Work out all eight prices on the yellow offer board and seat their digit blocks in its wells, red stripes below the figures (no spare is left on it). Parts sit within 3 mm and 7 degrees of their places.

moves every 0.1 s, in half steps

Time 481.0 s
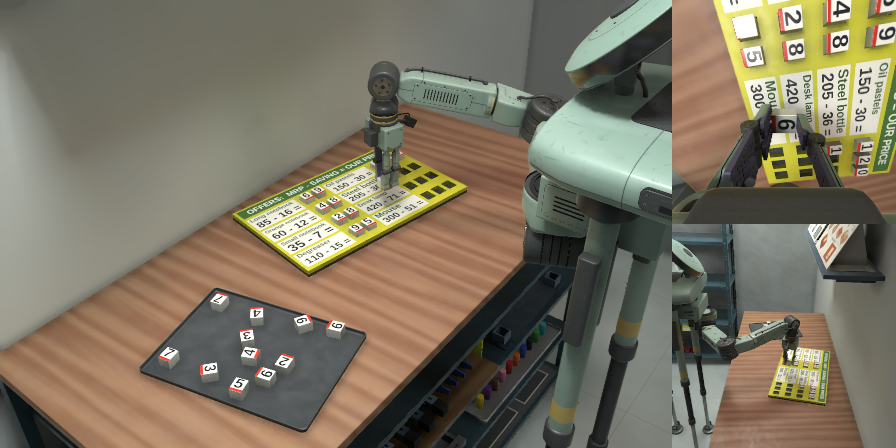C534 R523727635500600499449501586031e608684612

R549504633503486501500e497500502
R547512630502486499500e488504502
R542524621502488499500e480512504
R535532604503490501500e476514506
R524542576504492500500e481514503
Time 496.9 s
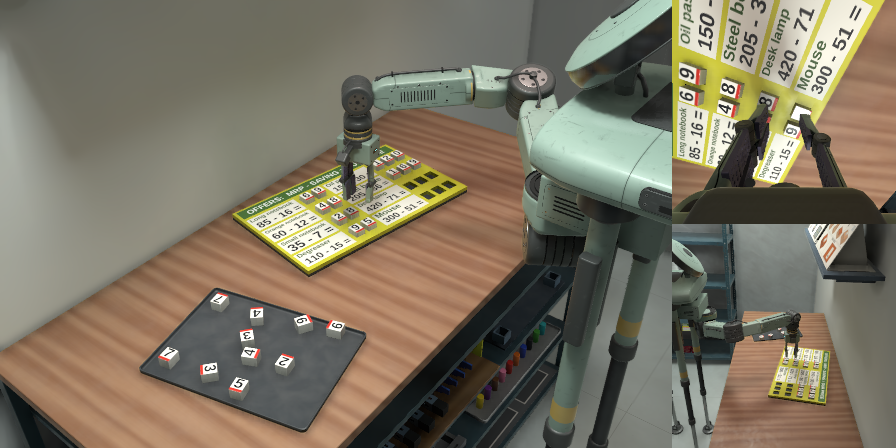C534 R506729618500600501586501450040e596666609

R428500387498482501500e431524508
R431502387500480500500e425512501
R429500388500480500500e417498491
R429500388498480501500e412496485
R429500388498480501500e409498480
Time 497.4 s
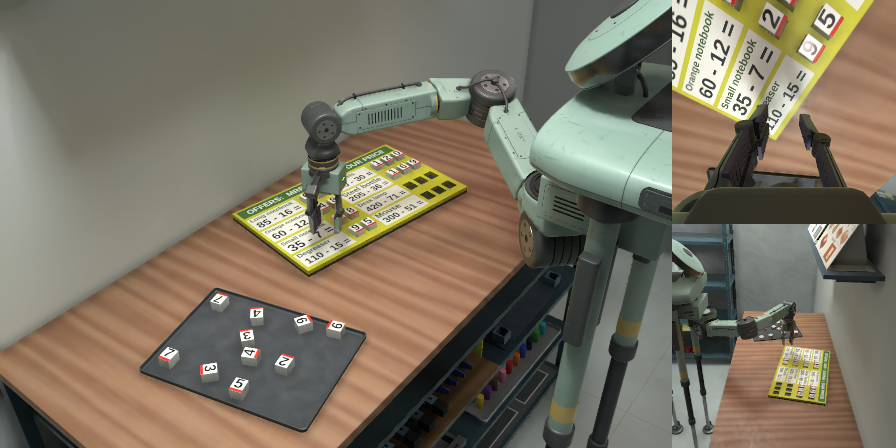C534 R485729585500600500595500468040e575668608

R431500387500482500500e406498474
R430500386500482500500e404498466
R427500385498480501500e403502460
R428500387498480501500e403504453
R430500386498480501500e403504444
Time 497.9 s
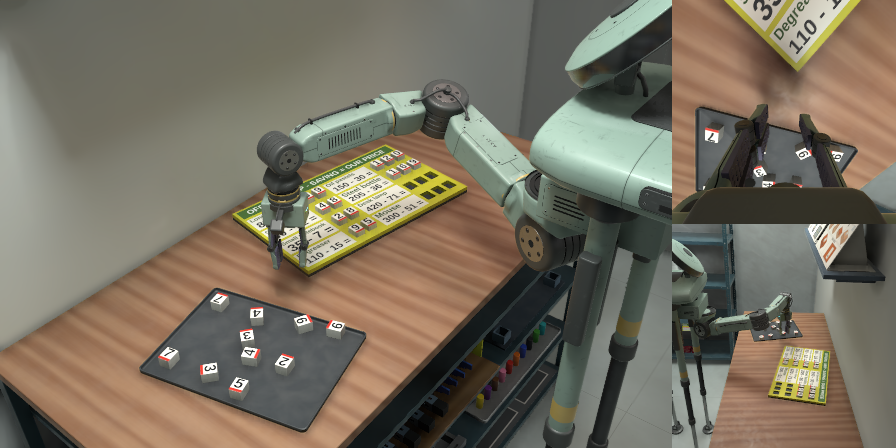C534 R466729555500600500599500485040e549668598

R431500387500482500500e409506439
R429500388501482502500e408508430
R429500388501480502500e413510422
R432500389498480501500e417514416
R430502386498480501500e420514405
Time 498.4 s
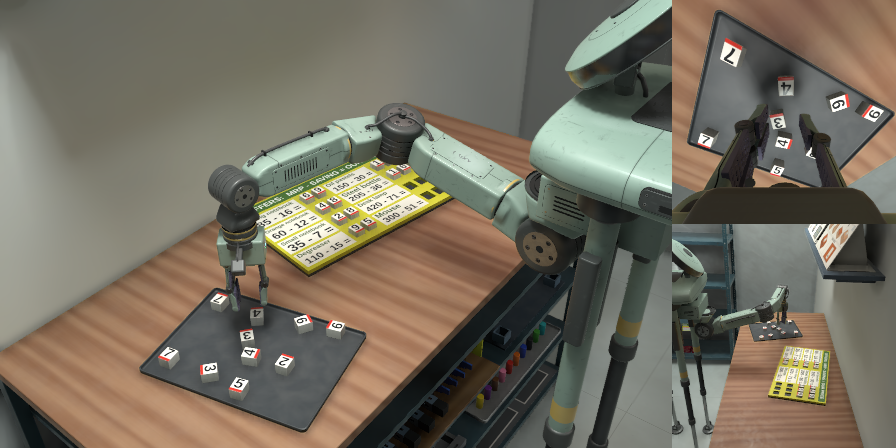C534 R450729528501600500600499501040e524670578

R428508387499480503500e425516398
R432518394501482502500e435522394
R438528404501484502500e444530399
R451538424499488503500e461530421
R467546452499492503500
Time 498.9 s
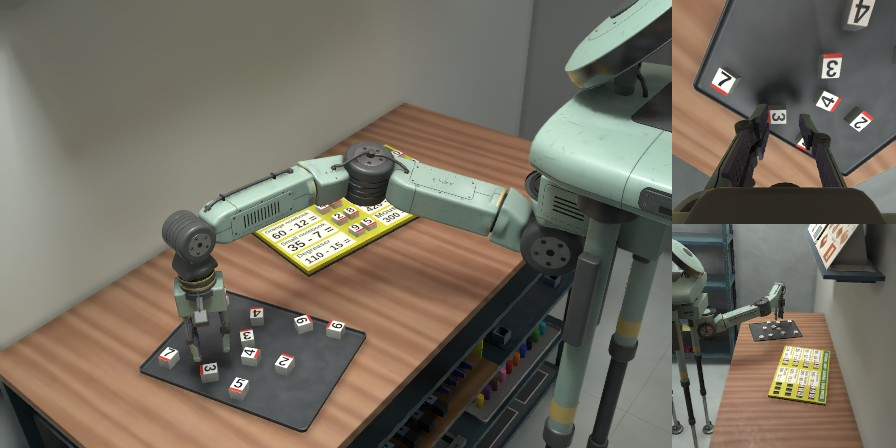C534 R433735501501600500599499516040e508677552

R482538476499496503500
R492520493
hold
hold
hold
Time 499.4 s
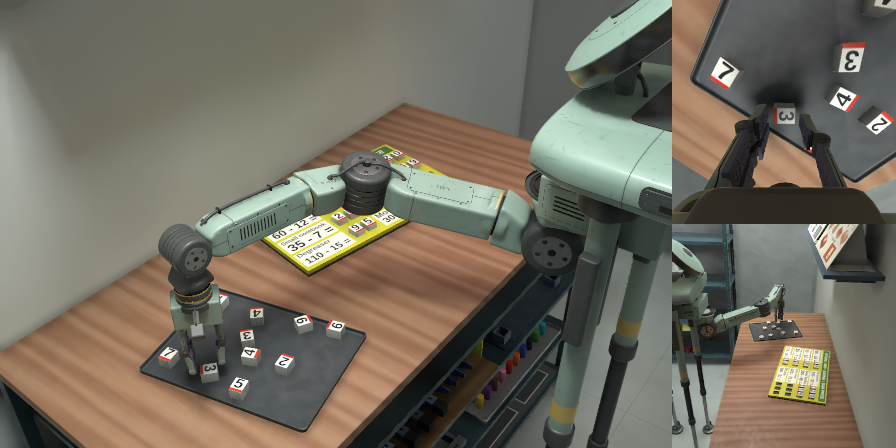C534 R431739499500600500598500518040e507680549

R500512500
R502522499
R502526499
R501522502
R499516503
